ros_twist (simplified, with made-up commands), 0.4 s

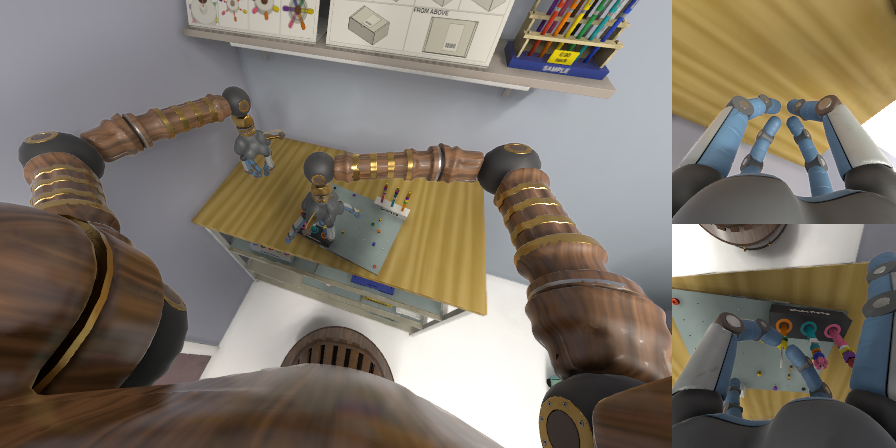R 506 137 939, 0 0 -100, 83 56 0, 14, tips 0 -17 162, 132 0 169, 0 16 162, -132 0 168. L 715 444 961, 0 0 -100, -32 -95 0, 19, tips 0 20 179, 20 0 179, 0 -19 179, -19 0 179. Base. Camera 107 17 1618, 53 10 -84, 19 -98 0

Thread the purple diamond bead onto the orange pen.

right_twist: {linear: {x: 0.000, y: -0.001, z: 0.052}, angular: {x: 0.00, y: 0.00, z: 0.00}}
right_gripper: {position: 0.020}
right_thumb: {thumb_x: 0.000, thumb_y: -0.003, thumb_z: 0.003}
right_index: {index_x: 0.024, index_y: 0.000, index_z: -0.019}
right_middle: {middle_x: 0.000, middle_y: 0.002, middle_z: 0.000}
right_ring: {ring_x: -0.029, ring_y: 0.000, ring_z: -0.021}
left_twist: {linear: {x: 0.000, y: 0.000, z: 0.000}, angular: {x: 0.00, y: 0.00, z: 0.00}}
left_gripper: {position: 0.019}
left_thumb: {thumb_x: 0.000, thumb_y: 0.000, thumb_z: 0.000}
left_index: {index_x: 0.000, index_y: 0.000, index_z: 0.000}
left_middle: {middle_x: 0.000, middle_y: 0.000, middle_z: 0.000}
left_ring: {ring_x: 0.000, ring_y: 0.000, ring_z: 0.000}
cmd_vel: {linear: {x: 0.000, y: 0.000}, angular: {z: 0.000}}
